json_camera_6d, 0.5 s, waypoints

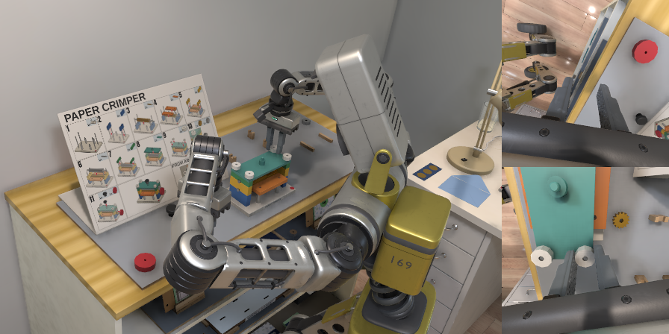R 69 -58 1674, -10 82 56, -84 -38 40, 24. L -110 138 1284, -10 82 56, -82 -39 42, 33. Base. Camera 1016, 10 -82 -56
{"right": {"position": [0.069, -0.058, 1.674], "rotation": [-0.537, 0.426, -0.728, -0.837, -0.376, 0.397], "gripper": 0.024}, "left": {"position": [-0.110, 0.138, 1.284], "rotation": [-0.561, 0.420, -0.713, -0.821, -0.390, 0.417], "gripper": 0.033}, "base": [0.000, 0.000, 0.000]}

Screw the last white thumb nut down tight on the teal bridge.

{"right": {"position": [0.068, -0.058, 1.674], "rotation": [-0.524, 0.435, -0.733, -0.846, -0.365, 0.388], "gripper": 0.039}, "left": {"position": [-0.110, 0.138, 1.284], "rotation": [-0.561, 0.420, -0.713, -0.821, -0.390, 0.417], "gripper": 0.033}, "base": [0.000, 0.000, 0.000]}
